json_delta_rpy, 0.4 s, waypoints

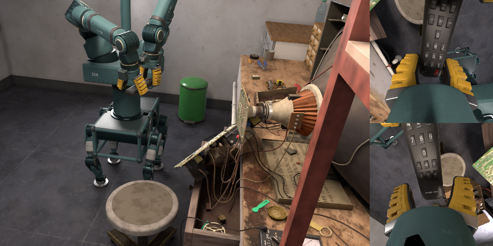R 566 200 900, -13 4 -99, 34 94 0, 71. L 456 240 898, 11 -4 -99, -33 -94 0, 43. Camera 1694 544 1411, -87 -10 -48, -15 99 6

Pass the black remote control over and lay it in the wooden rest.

{"right": {"position": {"x": 10.3, "y": -5.1, "z": 12.9}, "rotation": {"roll": 0.4, "pitch": -0.1, "yaw": 0.0}}, "left": {"position": {"x": -1.0, "y": 1.8, "z": 0.2}, "rotation": {"roll": -0.1, "pitch": 0.0, "yaw": -0.1}, "grip": 0.38}}
